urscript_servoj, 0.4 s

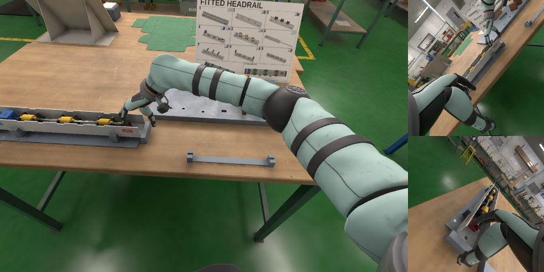R joints 81 30 -63 67 108 -66 -5, 592 17 32, 0 0 -100, 34 94 0, 66, tips 12 0 104, 20 79 105, 5 78 105. L joints 55 113 -50 128 110 -46 25, 423 339 132, 0 0 -100, -91 42 0, 48, tips 13 2 104, 12 -80 105, 5 -36 62. Torso joints 229. Base. Head -18 42. Camera 146 -24 465, 61 -23 -76, -30 -95 5
servoj([1.4215, 0.5239, -1.0983, 1.1699, 1.8845, -1.1511, -0.0841]) # right
rq_move(46) # right
set_thumb([0.012, 0.000, 0.104]) # right
set_index([0.020, 0.079, 0.105]) # right
set_middle([0.005, 0.078, 0.105]) # right
servoj([0.9637, 1.9708, -0.8692, 2.2280, 1.9189, -0.8089, 0.4345]) # left
rq_move(104) # left
set_thumb([0.013, 0.002, 0.104]) # left
set_index([0.012, -0.080, 0.105]) # left
set_middle([0.005, -0.036, 0.062]) # left
set_torso([0.229])
set_base([0.000, 0.000, 0.0000])
set_head([-0.3128, 0.7293])

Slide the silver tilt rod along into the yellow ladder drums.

servoj([1.4238, 0.5213, -1.0972, 1.1656, 1.8841, -1.1515, -0.0854]) # right
rq_move(45) # right
set_thumb([0.013, 0.000, 0.104]) # right
set_middle([0.005, 0.079, 0.105]) # right
servoj([0.9637, 1.9707, -0.8693, 2.2276, 1.9195, -0.8085, 0.4336]) # left
rq_move(105) # left
set_index([0.013, -0.080, 0.104]) # left
set_middle([0.005, -0.036, 0.061]) # left
